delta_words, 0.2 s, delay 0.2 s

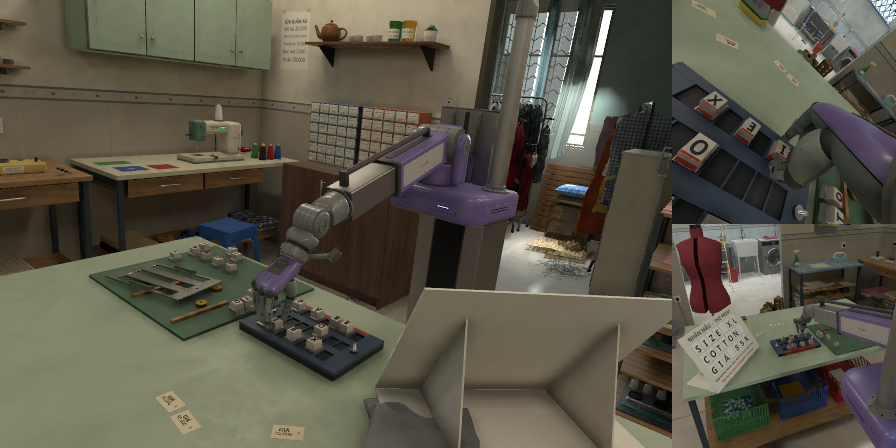R -91 477 898, 0 100 1, -64 1 -77, 12, tips 15 25 122, 15 69 123, 7 35 83, -8 30 74, -17 31 65. Base. Camera 518, 2 27 96, 100 -8 0

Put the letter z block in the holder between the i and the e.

R up 9 open 1t500500500i500500500m500501503r499501504l500501504 B500500500
